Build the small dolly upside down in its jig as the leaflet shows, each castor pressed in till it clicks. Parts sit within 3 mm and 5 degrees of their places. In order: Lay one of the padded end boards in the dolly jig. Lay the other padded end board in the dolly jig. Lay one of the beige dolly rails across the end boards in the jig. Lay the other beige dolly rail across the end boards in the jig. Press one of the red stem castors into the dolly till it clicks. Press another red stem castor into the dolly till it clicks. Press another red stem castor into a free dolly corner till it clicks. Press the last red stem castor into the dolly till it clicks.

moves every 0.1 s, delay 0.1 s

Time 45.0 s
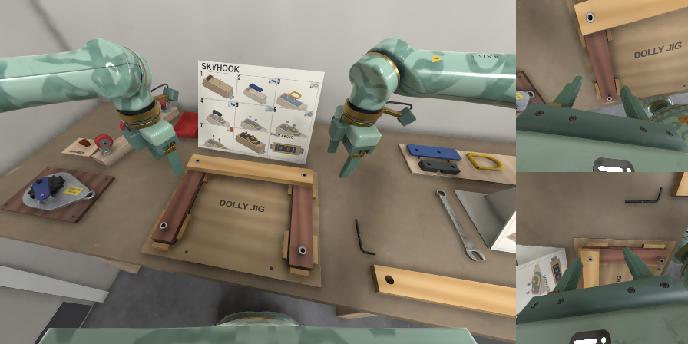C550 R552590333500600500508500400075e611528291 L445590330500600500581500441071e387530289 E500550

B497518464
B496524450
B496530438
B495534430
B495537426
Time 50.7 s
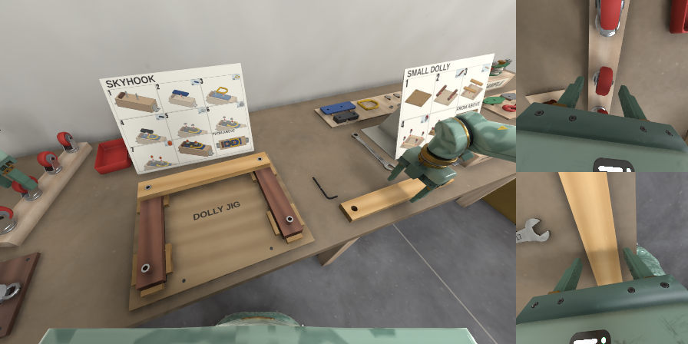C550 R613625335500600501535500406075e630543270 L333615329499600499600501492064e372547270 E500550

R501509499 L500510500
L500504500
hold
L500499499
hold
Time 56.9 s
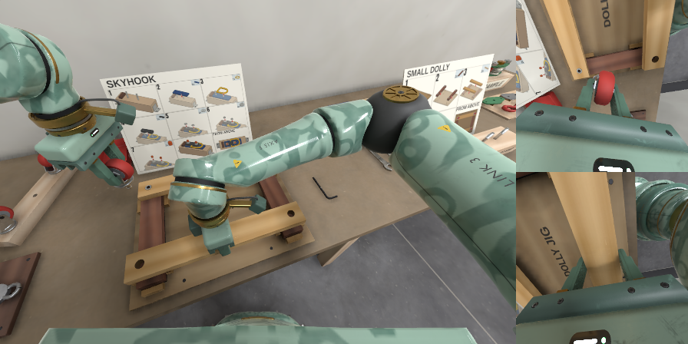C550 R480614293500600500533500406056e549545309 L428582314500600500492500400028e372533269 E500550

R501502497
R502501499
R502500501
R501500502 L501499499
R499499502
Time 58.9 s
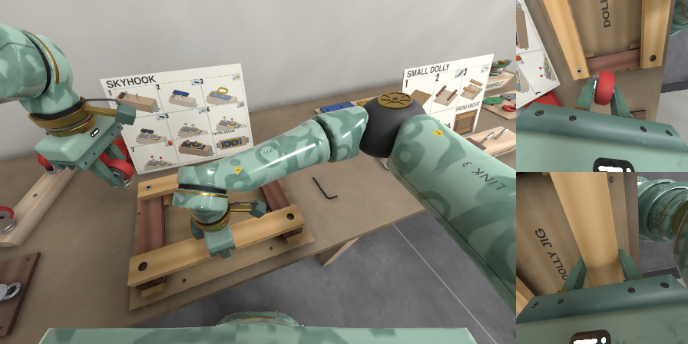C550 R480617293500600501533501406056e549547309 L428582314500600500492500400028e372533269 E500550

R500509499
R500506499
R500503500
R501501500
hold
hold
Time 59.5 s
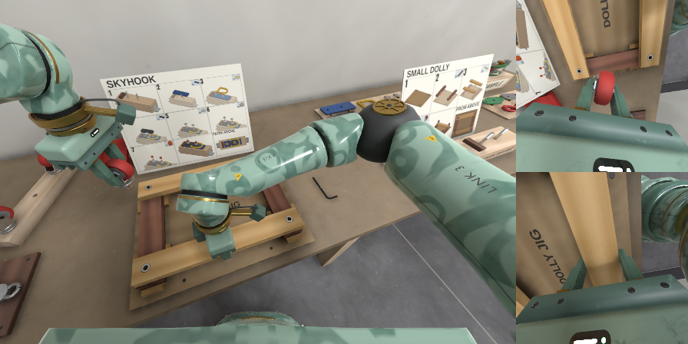C550 R480620293500600500533501406056e549549309 L428582314500600500492500400028e372533269 E500550

R501502500500500500515
hold
hold
R500499499
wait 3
R501488500 L512499507500498500500
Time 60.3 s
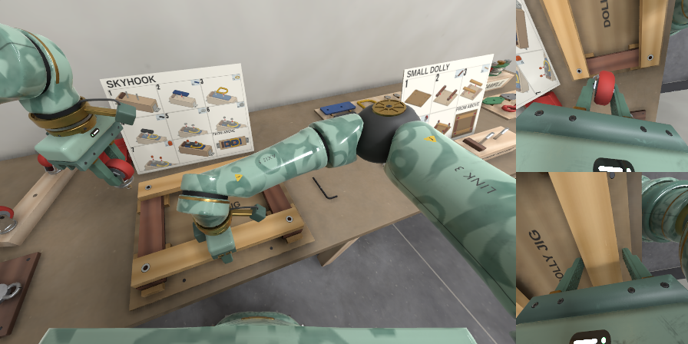C550 R480620293500600500533501406071e549549309 L428582314500600500492500400028e372533269 E500550

R502476500 L526500515500496500500
R506465503 L538501523500495500500
R513460507500501500500 L543501527501494500500
R523462513500502500500 L546501528501494500500
R532468518500502500500 L547501527501493499500
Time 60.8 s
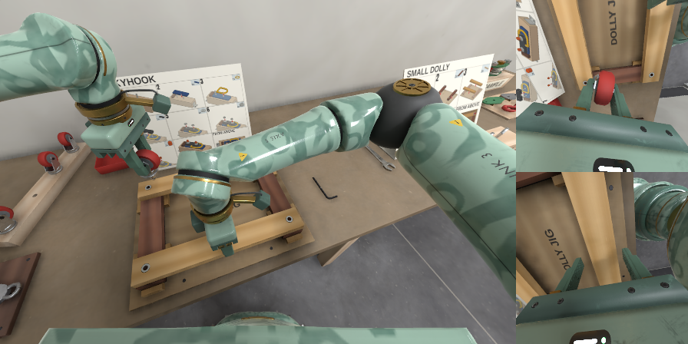C550 R484605295499600501532501405071e556538310 L444582324499600500500500400028e386530287 E500550

R539475522500502500500 L547501528501493499500
R542481524500502499500 L547501528500493500500
R544486524499502499500 L546501528500493500500
R544489525499502499500 L546502528501493499500
R544491525500502500500 L546503528501494499500
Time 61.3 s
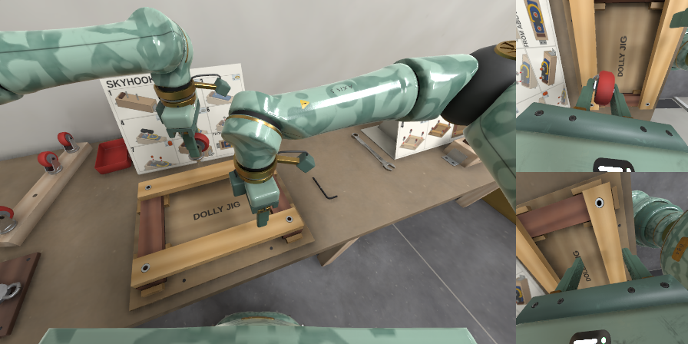C550 R505595307499600500529500404071e579530307 L468583339499600499512500401028e409528303 E500550

R544493525500502500500 L546503527501494500500
R545495525500502500500 L546504528501493500500
R545496525500502499500 L546506528501493500500
R545496525500502499500 L545509527501493499500
R544497526500502499500 L544512527501493499500
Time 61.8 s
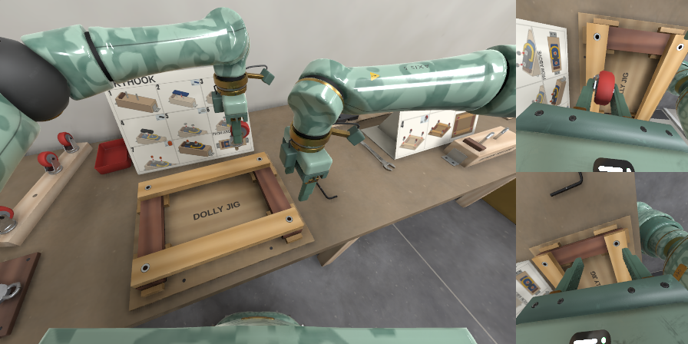C550 R528592320500600500526500403071e599528299 L491586353499600499524500403028e437531310 E500550

R544497526500502500500 L541518526501493500500
R542498524500502500500 L536524522501494500500
R535498519 L523527513502496500500
R525498514501501499500 L509524505502498500500
R512498507 L499515502
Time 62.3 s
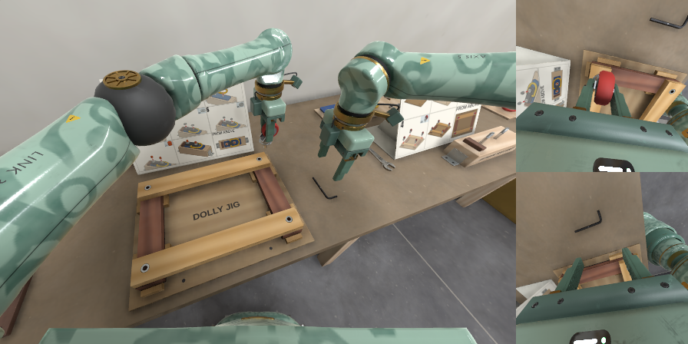C550 R549591332499600499523500403071e609527292 L508597363499600500533501406028e462541307 E500550

hold
hold
hold
hold
L500499499
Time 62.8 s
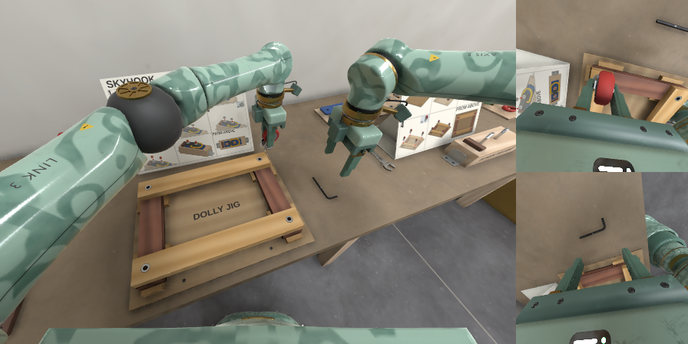C550 R551591333500600500523500403071e610527292 L508600364499600501534501406028e463542307 E500550

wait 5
L500498499
hold
hold
hold
L491505496
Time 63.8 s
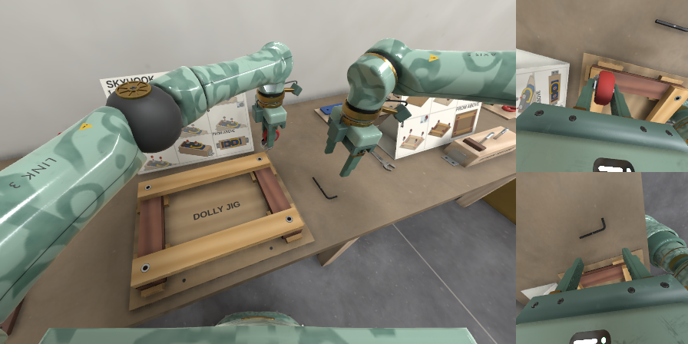C550 R551591333500600500523500403071e610527292 L508600364499600501534501406028e463542308 E500550

L483510493499500500500
L484512494
L491511496
L497511497e495502501
L499510498
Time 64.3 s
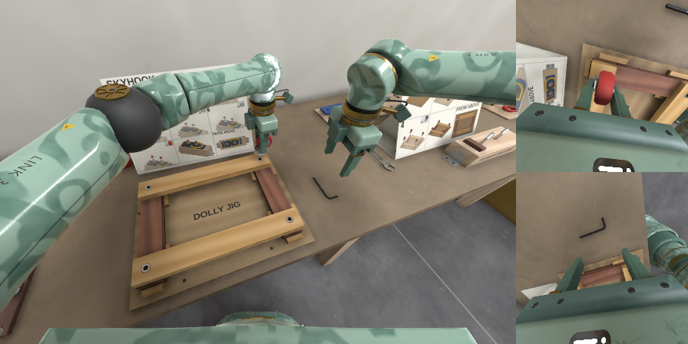C550 R551591333500600500523500403071e610527292 L503606361499600500534500406028e453543310 E500550

L500505500
hold
hold
L500499499
L499500499
L499505500
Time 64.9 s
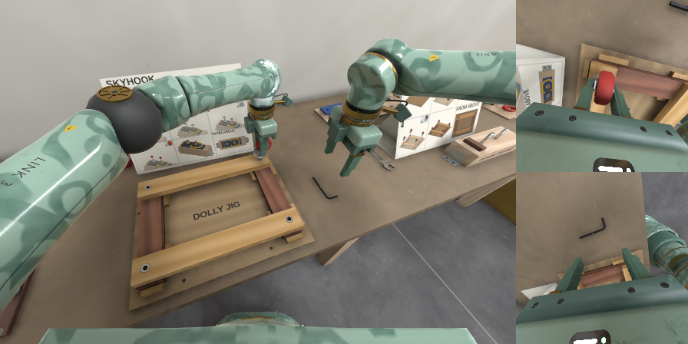C550 R551590333500600500523500403071e610527292 L503608361499600500534500406028e453544310 E500550

L500511500
L500513500
L500511500
L500508499
L500507499
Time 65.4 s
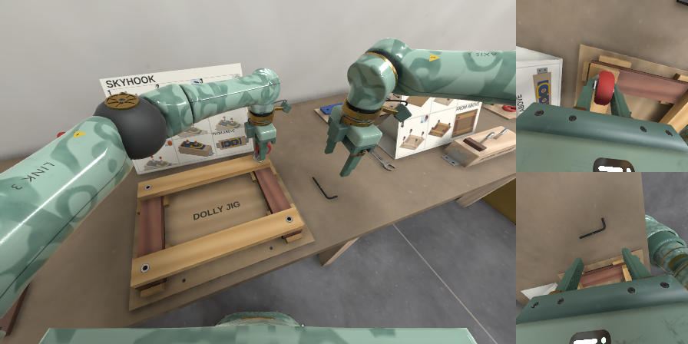C550 R551590333500600500523500403071e610527292 L502612362499600500534500406028e454547309 E500550

L500510499
R500500501 L500512499
L500514499
L500515500
L500516500
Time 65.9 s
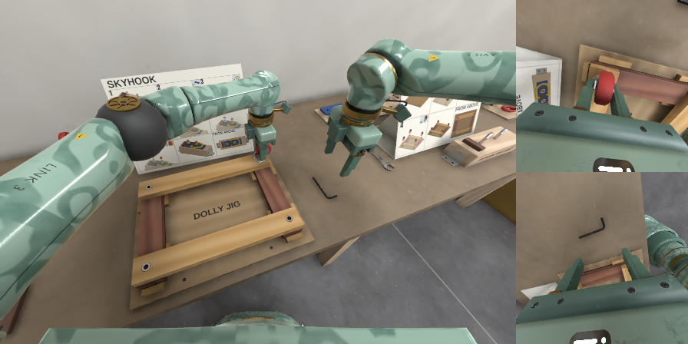C550 R551590334500600500523500403071e610527293 L503613362499600500534501406028e455548310 E500550

hold
hold
L500509500
L500503500
L500499500
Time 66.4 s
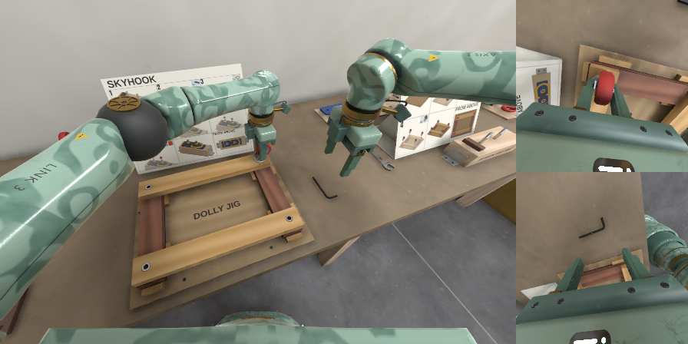C550 R551590333500600500523500403071e610527292 L503613362499600500534501406028e454547310 E500550

L500496500
hold
L500495499
hold
hold
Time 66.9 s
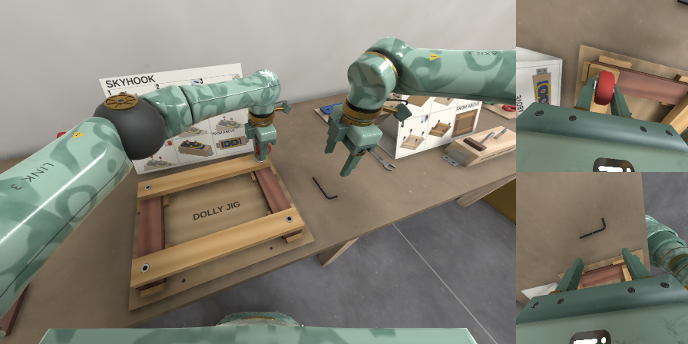C550 R551590333500600500523500403071e610527292 L503612361499600501533501406028e454547309 E500550

hold
L499499500
L499502500
hold
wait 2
L499501499500499500531
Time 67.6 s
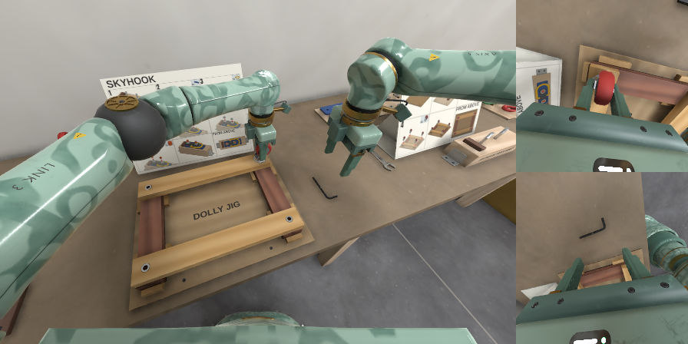C550 R551590333500600500523500403071e610527292 L503613362499600500533501406028e454547309 E500550

hold
hold
hold
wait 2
L500500500
hold
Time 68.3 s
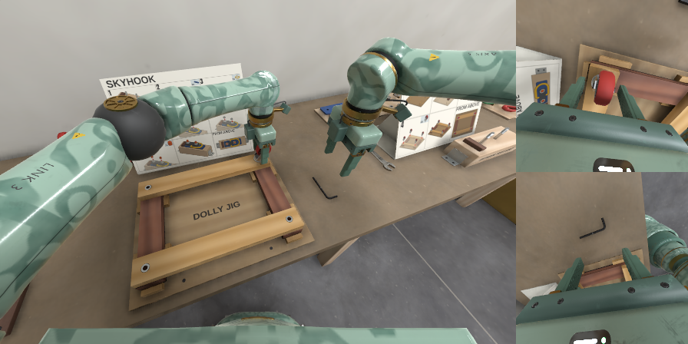C550 R551590333500600500523500403071e610527292 L502613362499600500534501406059e454547309 E500550

hold
L500489499500500500504
L500478499
L500470499
L498468498
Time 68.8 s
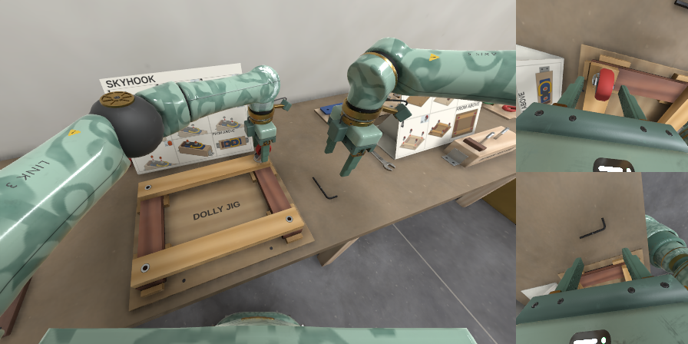C550 R551590333500600500523500403071e610527292 L502608362499600500534501406063e453544310 E500550

L487469491e476476502
L473472483
L462479476
L458486473
L458491473
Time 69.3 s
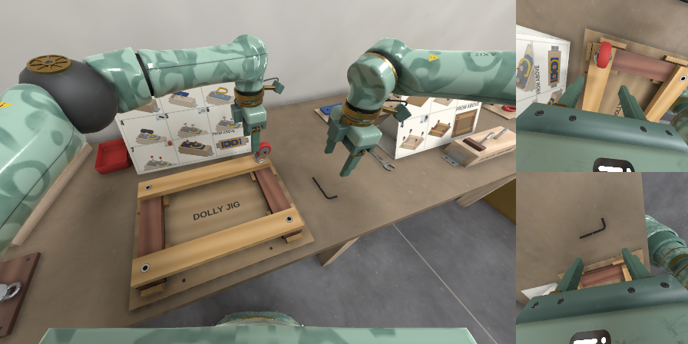C550 R551591333500600500523500403071e610527292 L491594354500600501534501406063e431533310 E500550

L458493472
L458494472
L459495473
L466496478
L475498484499501500500
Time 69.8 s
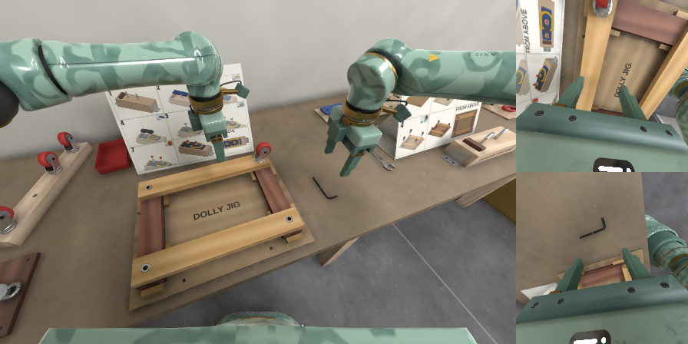C550 R551591333500600500523500403071e610527292 L470591341500600501534501406063e408529302 E500550

L487499491
L495500496499500500500
hold
hold
hold
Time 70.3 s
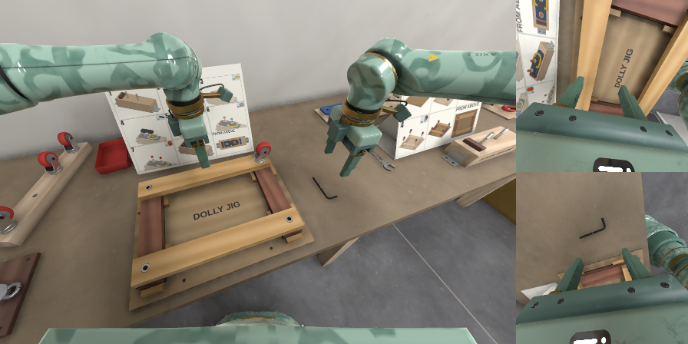C550 R551591333500600500523500403071e610527292 L465590338500600500534500406063e404529300 E500550

B500502505
B501504513
B502508523
B503511532
B503514542
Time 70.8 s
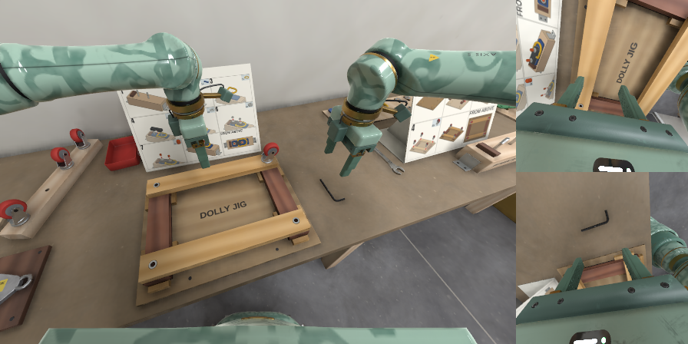C550 R551591333500600500523500403071e609527292 L465590338500600500534500406063e403529300 E500550

B503517550
B504520558
B504522565
B504524572
B504526576
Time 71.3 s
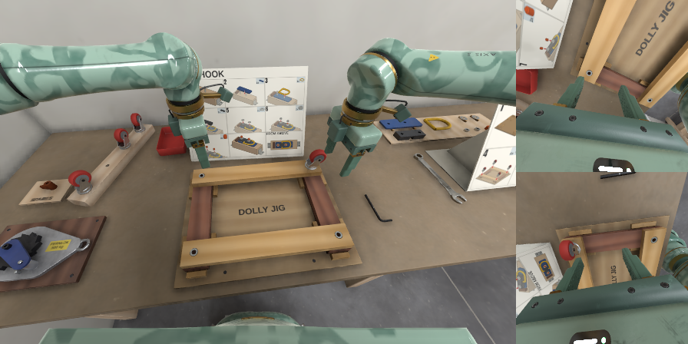C550 R551591333500600500523500403071e609527292 L465591338500600500534500406063e404529300 E500550

B505527579
L500499499 B505528583
B505529585
B505529585
B505528584
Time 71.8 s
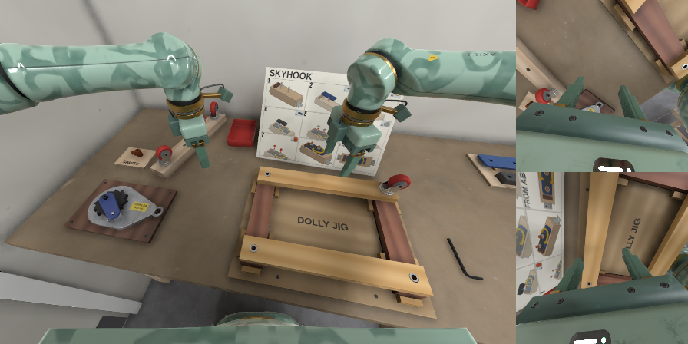C550 R551591333500600500523500403071e610527292 L465591338500600500534500406063e404529300 E500550

B505528583
B504527580
B504526576
B504524570
B505521563
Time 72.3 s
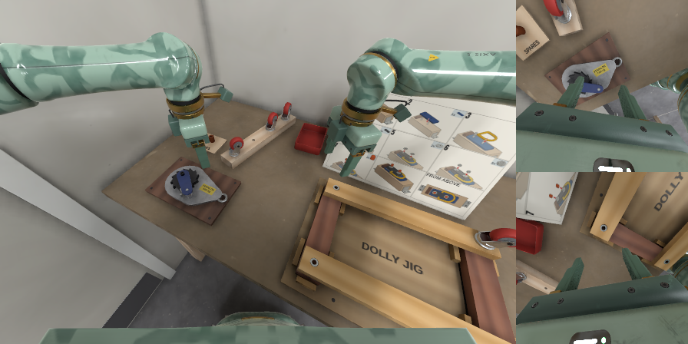C550 R551591333500600500523500403071e610527292 L466590338500600500534500406063e404529300 E500550

B504519556
B503516549
B503514541
B502511531
B502508521
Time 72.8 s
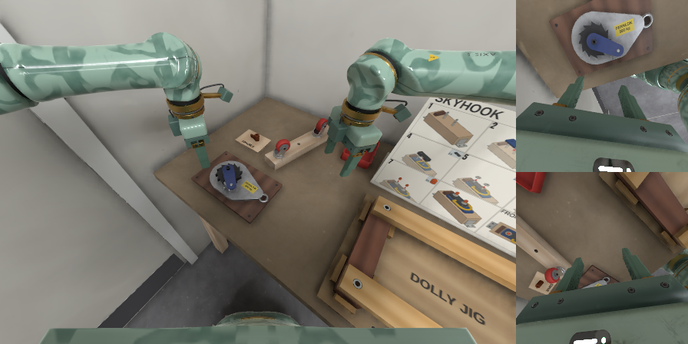C550 R551590333500600500523500403071e610527292 L466590338500600500534500406063e404529301 E500550

B501504511
hold
hold
hold
hold
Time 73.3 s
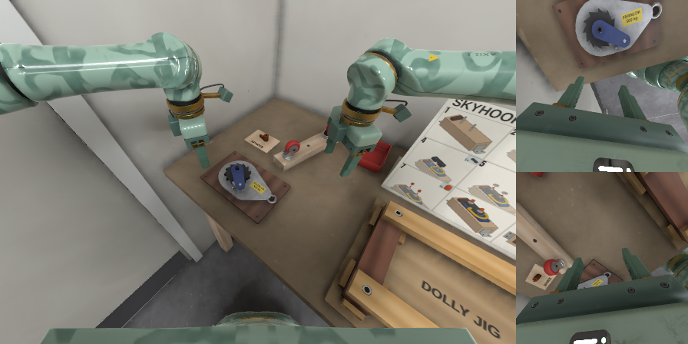C550 R551591333500600500523500403071e610527292 L465590338500600500534500406063e404529301 E500550

hold
R492500513500500500493
R484501527
R477503539
R473504545
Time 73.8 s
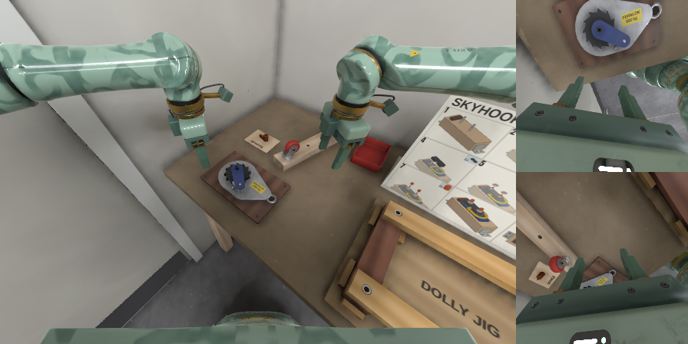C550 R546591343500600499523499403064e601528298 L465590338500600500534500406063e404529301 E500550

R471505548501500500500
R471505548
R472508548
R474512544
R482519530
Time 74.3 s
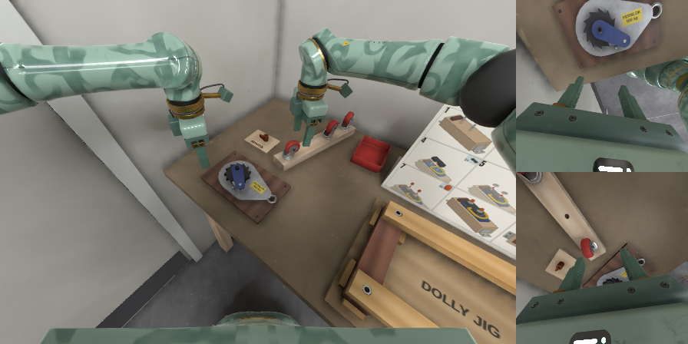C550 R531595367500600499522499403064e573533309 L465590338500600500534500406063e404529300 E500550

R492522515502500500500
R499515505
hold
hold
hold
